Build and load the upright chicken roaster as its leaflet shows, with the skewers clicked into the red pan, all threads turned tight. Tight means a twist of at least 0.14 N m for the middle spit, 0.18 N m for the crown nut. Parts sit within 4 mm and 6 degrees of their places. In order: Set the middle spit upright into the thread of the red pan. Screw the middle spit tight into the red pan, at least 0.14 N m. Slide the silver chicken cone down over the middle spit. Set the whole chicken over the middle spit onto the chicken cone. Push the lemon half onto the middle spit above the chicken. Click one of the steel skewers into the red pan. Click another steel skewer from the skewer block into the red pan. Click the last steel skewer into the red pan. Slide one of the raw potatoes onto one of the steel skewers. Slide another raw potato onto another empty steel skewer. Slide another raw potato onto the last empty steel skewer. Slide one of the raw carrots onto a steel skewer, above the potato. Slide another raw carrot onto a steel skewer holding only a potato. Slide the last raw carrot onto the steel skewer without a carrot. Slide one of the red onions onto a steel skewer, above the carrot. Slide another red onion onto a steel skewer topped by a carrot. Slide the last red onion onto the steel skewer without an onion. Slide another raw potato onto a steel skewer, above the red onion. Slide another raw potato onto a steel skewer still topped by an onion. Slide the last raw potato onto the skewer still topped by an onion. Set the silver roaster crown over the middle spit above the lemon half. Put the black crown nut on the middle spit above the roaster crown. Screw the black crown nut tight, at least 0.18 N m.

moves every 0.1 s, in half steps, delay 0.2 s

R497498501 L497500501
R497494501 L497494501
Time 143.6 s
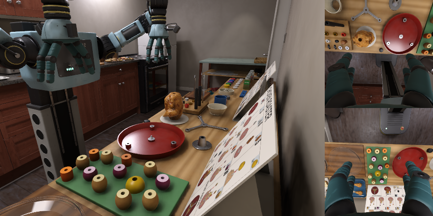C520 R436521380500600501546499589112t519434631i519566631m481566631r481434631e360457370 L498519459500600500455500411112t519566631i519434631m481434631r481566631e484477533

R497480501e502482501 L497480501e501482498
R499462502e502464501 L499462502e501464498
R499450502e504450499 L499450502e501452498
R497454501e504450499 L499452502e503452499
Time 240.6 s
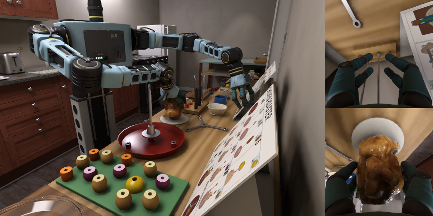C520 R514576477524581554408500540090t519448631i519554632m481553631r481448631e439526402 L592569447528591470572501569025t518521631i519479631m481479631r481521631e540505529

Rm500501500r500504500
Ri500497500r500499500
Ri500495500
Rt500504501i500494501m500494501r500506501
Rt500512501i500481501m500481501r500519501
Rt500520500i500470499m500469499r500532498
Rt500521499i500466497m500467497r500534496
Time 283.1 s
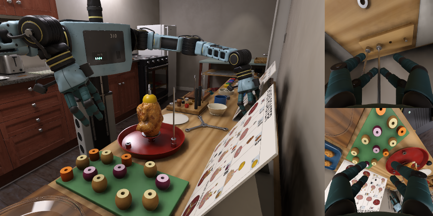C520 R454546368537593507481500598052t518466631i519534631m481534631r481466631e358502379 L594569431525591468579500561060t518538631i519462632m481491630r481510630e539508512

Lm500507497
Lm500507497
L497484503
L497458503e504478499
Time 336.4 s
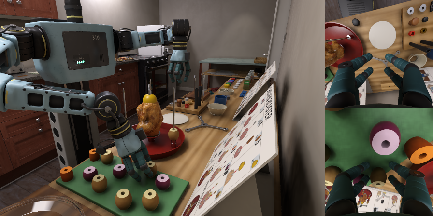C520 R485590367537593504489500599037t518474631i519526631m481528631r481471631e392519350 L520544466500600500566500575027t518521631i519478631m481479631r481521631e511497542

Rm500496500r500504500
Rm500496500
Rm500496500r500504500
Rr500503501
Rm500496500
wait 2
R497466503500498500500
R494432506500496500500e494468492
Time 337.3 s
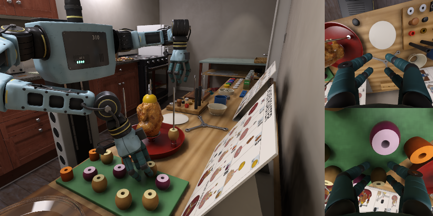C520 R485590367537593504489500599035t518474631i519526631m481524632r481474633e392519350 L520544466500600500566500575027t518521631i519478631m481479631r481521631e511497542

R486400521500490500500
R477388536500482500500
R469378553500474500500
R463374561500470500500
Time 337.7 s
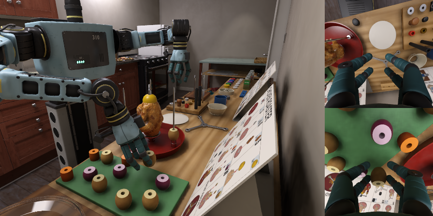C520 R483577369537593506484500599035t518474631i519525631m481524632r481474633e389513348 L520544466500600500566500575027t518521631i519478631m481479631r481521631e511497542

R459372568502466501500
R456372571502464501500
R455370573502464501500e495450496
R454372575499462502500
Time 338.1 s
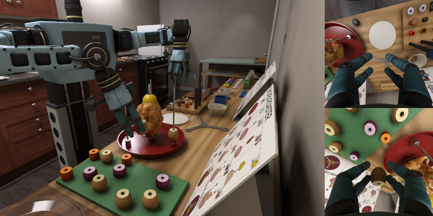C520 R477555380536592513466500594035t518474631i519525631m481524632r481474633e385506347 L520544466500600500566500575027t518521631i519478631m481479631r481521631e511497542

R452376581499462502500
R450390586501462503500
R451422584502466501500
R454458575502474501500
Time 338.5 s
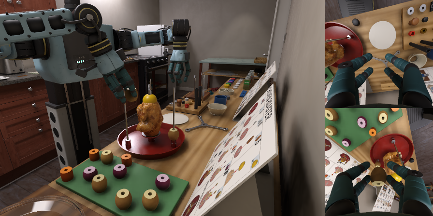C520 R469534393532593519447501585035t518474631i519525631m481524632r481474633e386497347 L520544466500600500566500575027t518521631i519478631m481479631r481521631e511497542

R466482554502482501500
R478494532
hold
R495500507
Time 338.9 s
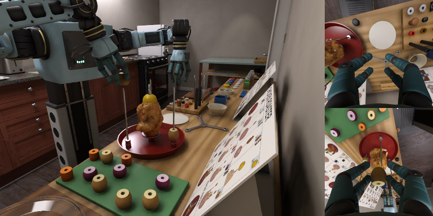C520 R463529404529593524437500577035t518474631i519525631m481524632r481474633e387496347 L520544466500600500566500575027t518521631i519478631m481479631r481521631e511497542

R497500503
R497500501500498500500
hold
hold
R497498501
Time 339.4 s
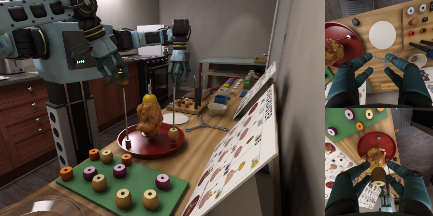C520 R463529404529593524436500577035t518474631i519525631m481524632r481474633e387496347 L520544466500600500566500575027t518521631i519478631m481479631r481521631e511497542

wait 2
R497516501
R497532501500502500500
R497542501
R497542501
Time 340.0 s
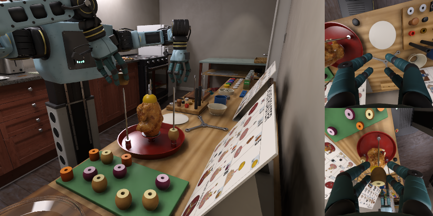C520 R463531405529593524436500577035t518474631i519525631m481524632r481474633e387497347 L520544466500600500566500575027t518521631i519478631m481479631r481521631e511497542

R496544501e494510500
R496550501
R496564499501500496500
R498580499504500495500
